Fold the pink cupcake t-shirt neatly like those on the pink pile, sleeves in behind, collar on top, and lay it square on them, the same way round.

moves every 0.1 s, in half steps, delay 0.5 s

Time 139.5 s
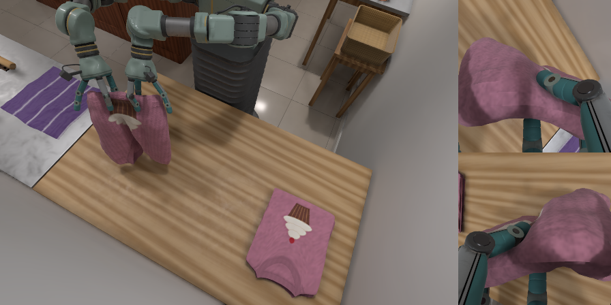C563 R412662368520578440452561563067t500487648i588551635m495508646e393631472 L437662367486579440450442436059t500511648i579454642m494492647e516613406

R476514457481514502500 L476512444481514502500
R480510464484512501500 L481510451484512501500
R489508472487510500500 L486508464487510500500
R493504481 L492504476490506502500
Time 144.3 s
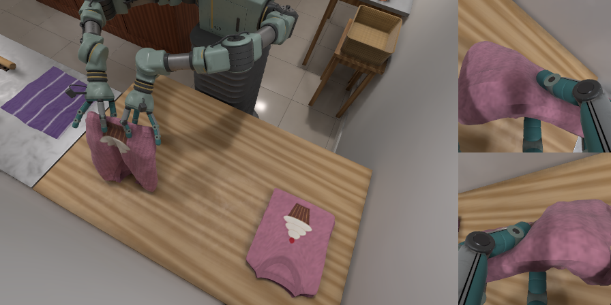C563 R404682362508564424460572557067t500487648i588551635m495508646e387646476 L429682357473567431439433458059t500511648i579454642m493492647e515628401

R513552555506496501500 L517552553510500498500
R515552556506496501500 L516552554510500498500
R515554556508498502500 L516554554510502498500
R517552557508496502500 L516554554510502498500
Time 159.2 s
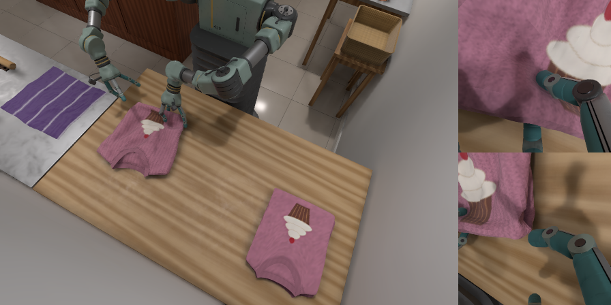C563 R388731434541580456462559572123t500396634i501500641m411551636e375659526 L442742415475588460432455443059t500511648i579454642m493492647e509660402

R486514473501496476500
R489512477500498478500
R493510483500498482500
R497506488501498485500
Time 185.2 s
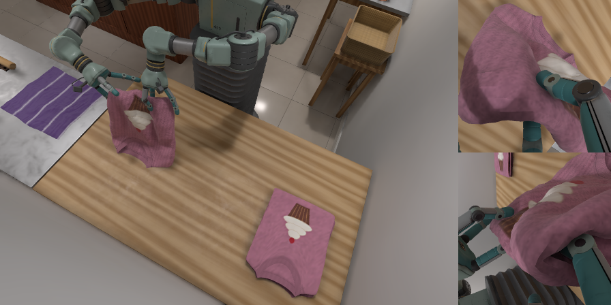C563 R411683397575551458477580556123t500396634i501501642m411551636e380652491 L440687391483590459441458431059t500510648i579454642m493491647e518624400

R535440473487482500500 L537438493504480497500
R536446475487484500500 L537444493503482499500
R535450477489484499500 L537450498503484499500
R534456481489486499500 L534454499503486499500
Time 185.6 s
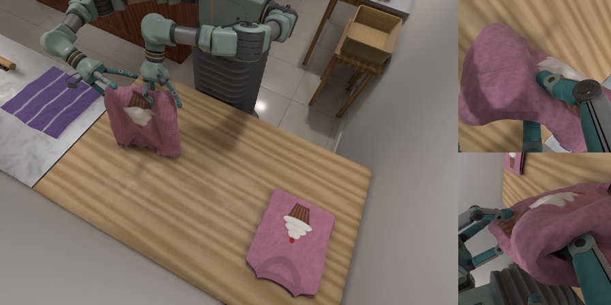C563 R414672392578549461473583549123t500396634i501501642m411551636e383647485 L444675388486590460446459426059t500510648i579454642m493491647e521617401

R532462484491488500500 L531460500503488499500
R528470489493490501500 L527468500503490499500
R522474491 L521476499
R515482496497496501500 L513484500500496500500
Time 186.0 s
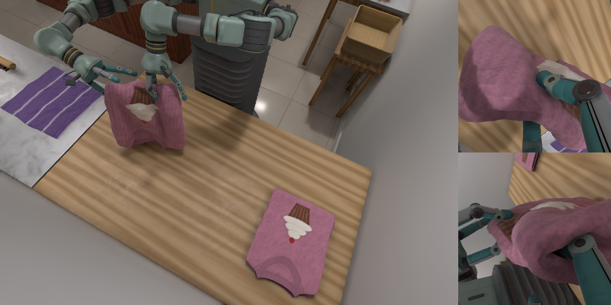C563 R420662386582546466468587538123t500396634i501501642m411551636e389643475 L450664387492591461455461419059t500510648i579454642m493491647e525609403

L508490502
R505496503
hold
hold
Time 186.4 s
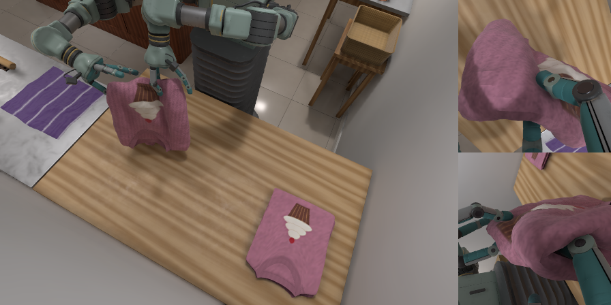C563 R424656384584544469466588532123t500396634i501501642m411551636e393640469 L454659387495592462461463416059t500510647i579454642m493491647e528605404

hold
hold
R509498504
hold
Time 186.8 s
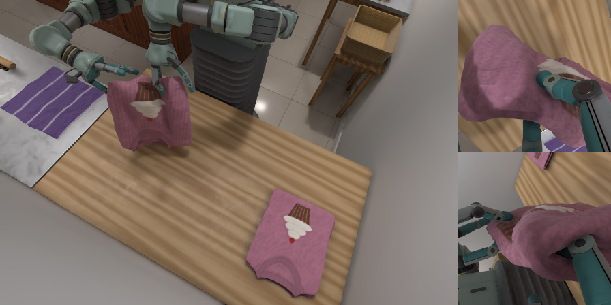C563 R425655383585544470465588531123t500396634i501501642m411551636e393640469 L455657387495592461462463416059t500510647i579454642m493491647e528604404

hold
hold
hold
hold
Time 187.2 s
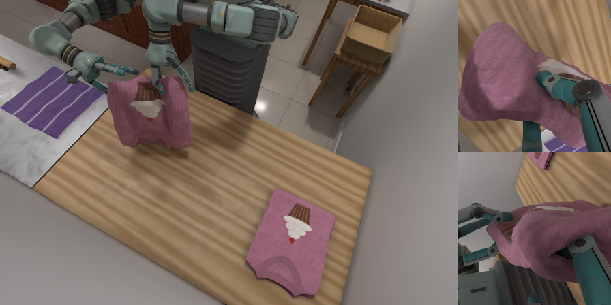C563 R425655383585544470465588531123t500396634i501501642m411551636e393640469 L455657387495592461462463416059t500510647i579454642m493491647e528604404

hold
hold
hold
hold
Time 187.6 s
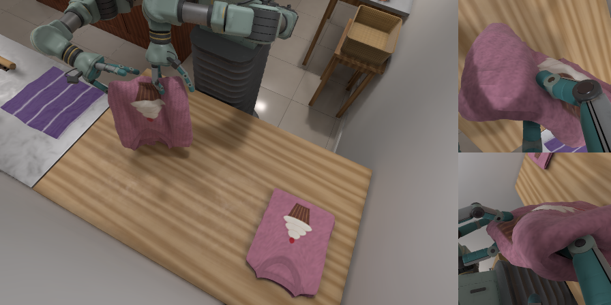C563 R425655383585544470465588531123t500396634i501501642m411551636e393640469 L455657387495592461462463416059t500510647i579454642m493491647e528604404

hold
hold
hold
hold
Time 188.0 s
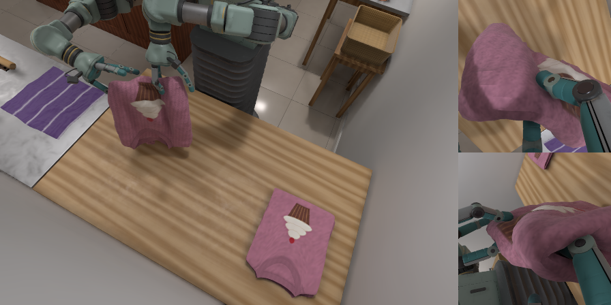C563 R425655383585544470465588531123t500396634i501501642m411551636e393640469 L455657387495592461462463416059t500510647i579454642m493491647e528604404

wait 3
L504496500
R504498500498502499500 L505496498498500499500
R504498495496502500500 L506496492496500498500
R506498487493504501500 L505494485493500497500
R506498478490506502500 L505494476489500495500
R508498470488510503500 L505492467486502491500
R506498465485512504500 L505492458483502489500
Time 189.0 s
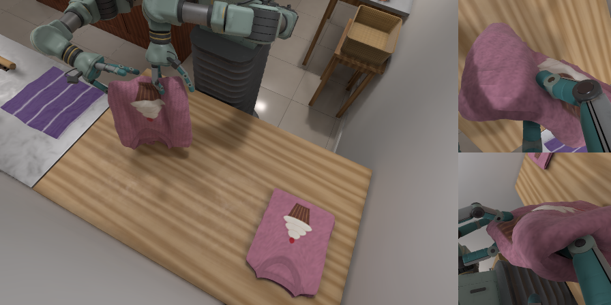C563 R425655383585544470465588531123t500396634i501501642m411551636e393640469 L455657387495592461462463416059t500510647i579454642m493491647e528604404

R508498460485514504500 L506492452481502489500
R507498457482516505500e509506486 L506490450479502488500
R508498455482516505500 L507490448477502487500
R507498454482516505500 L507492448477502487500
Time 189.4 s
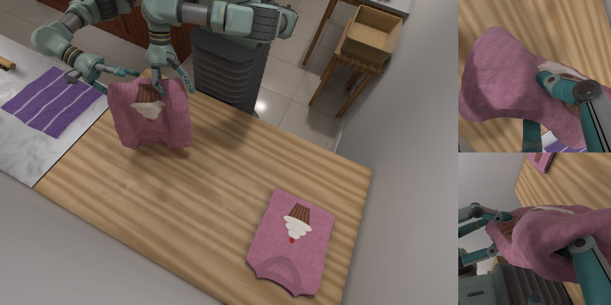C563 R425655380584543466466590528123t500396634i501501642m411551636e393641468 L455657384497591458461460417059t500510647i579454642m493491647e528604405

R507496454483516503500 L507490448477502489500
R507498457483514503500 L506490452478502490500
R505500462483512503500 L506492456480500490500
R506498470485510504500 L507494463484500492500
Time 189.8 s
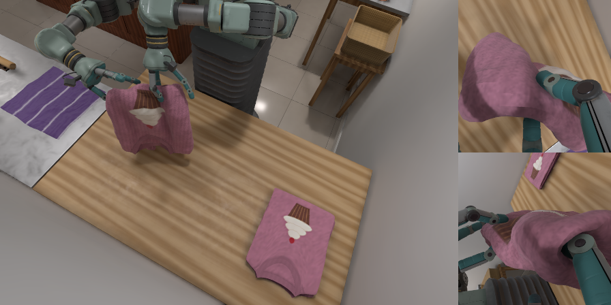C563 R426655374581541458466591524123t500396634i501501642m411551636e394642468 L456656377502587450457456421059t500510647i579454642m493491647e526603407

R505498476489508504500 L506494474487500494500
R507496486493506501500 L504494482491502496500
R506498492497504501500 L504496491
hold
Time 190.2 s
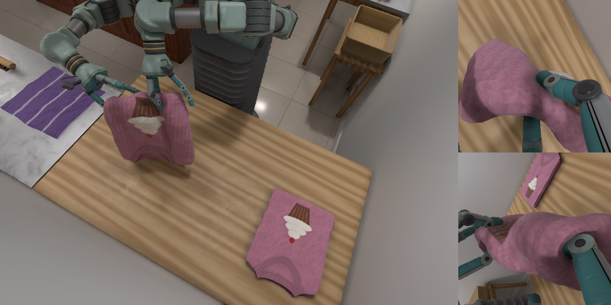C563 R426655365575538446466592517123t500396634i501501642m411551636e395644466 L457655367508579439453449428059t500510648i579454642m493491647e522603409

hold
hold
hold
hold
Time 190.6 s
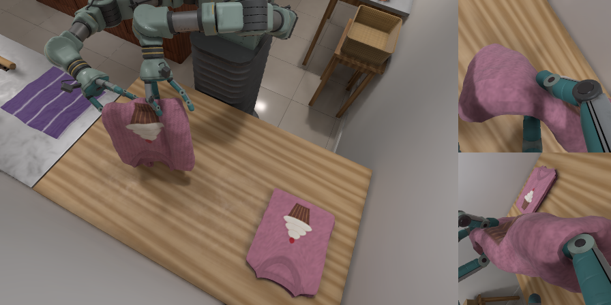C563 R426655361572535441465593513123t500396634i501501642m411551636e396645465 L457654362511574434450446432059t500510648i579454642m493491647e521603409

hold
L505498503
hold
hold
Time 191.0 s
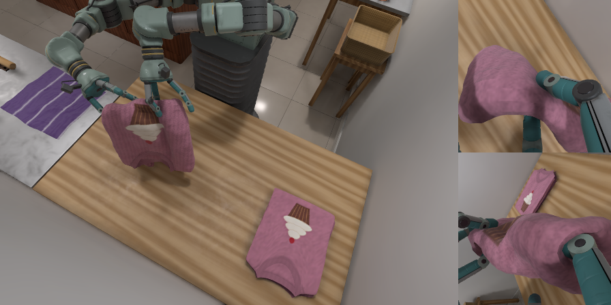C563 R426655360572535440465593513123t500396634i501501642m411551636e396645465 L457654361511574433450446432059t500510648i579454642m493491647e521603409

hold
L504496502
hold
hold
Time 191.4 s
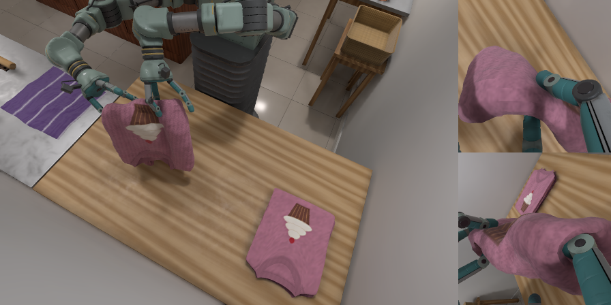C563 R426655360572535440465593513123t500396634i501501642m411551636e396645465 L457654361511574433450446432059t500510648i579454642m493491647e521603409

hold
hold
hold
hold
hold
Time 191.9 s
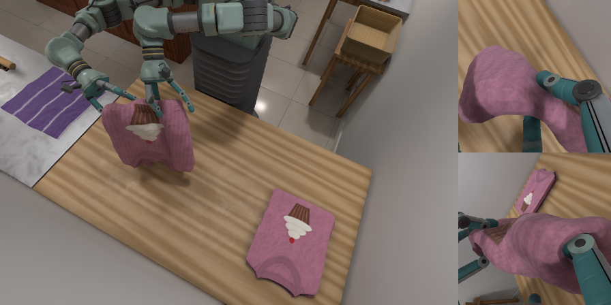C563 R426655360572535440465593513123t500396634i501501642m411551636e396645465 L457654361511574433450446432059t500510648i579454642m493491647e521603409

R504496500497502501500 L504496497
R505496498497504501500 L503496493498502499500
R505496494497506501500 L504498487497504501500
R505496489496508500500 L504498482496506500500
R505496485495510502500 L505498476493506501500
R505498480495510502500 L505498471493508501500
R504496478494512504500 L502498468491510500500
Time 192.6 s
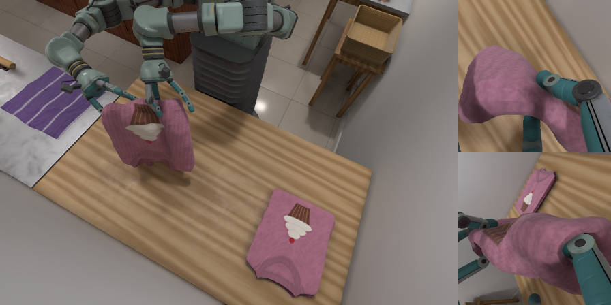C563 R426655360572535440465593513123t500396634i501501642m411551636e395645465 L457654361511574433450446432059t500510648i579454642m493491647e521604409

R505498476492514503500 L502498463491510500500
R506496474492516503500 L504498460491512500500
R504496473490516502500 L504498455490512502500
R505496471492518503500 L505496453488514501500
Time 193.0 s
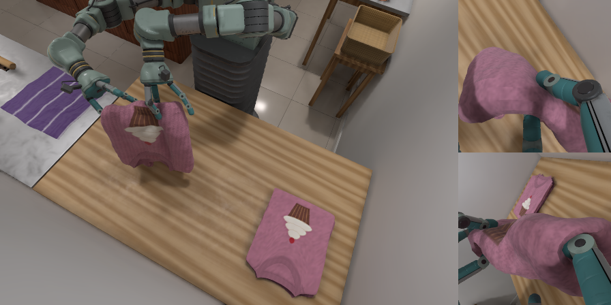C563 R426655358569534437465593512123t500396634i501501642m411551636e395646465 L457654358509572431448445435059t500510648i579454642m493491647e522604408

R507496468489518504500 L503496453488514501500
R508496466489520504500 L505496449488514501500
R508496466489520504500 L504498446488514503500
R507498463489520504500 L505498444488514503500
